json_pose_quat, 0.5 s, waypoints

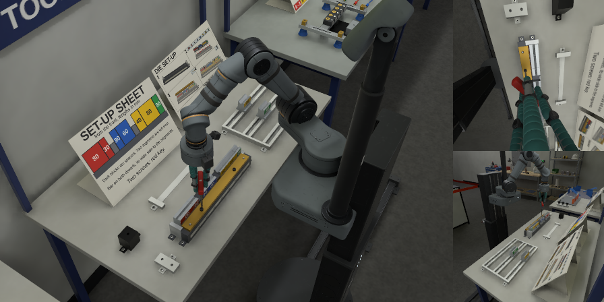R 384 226 1055, 0 0 -100, 82 58 0, 27. Base. Camera -223 1033 2295, 36 -58 -73, -85 -53 0
{"arm": {"position": [0.384, 0.226, 1.055], "rotation": [0.002, -0.460, -0.888, -0.001], "gripper": 0.027}, "base": [0.000, 0.000, 0.000]}

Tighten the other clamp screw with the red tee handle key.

{"arm": {"position": [0.380, 0.227, 1.055], "rotation": [0.004, 0.083, -0.997, 0.000], "gripper": 0.017}}
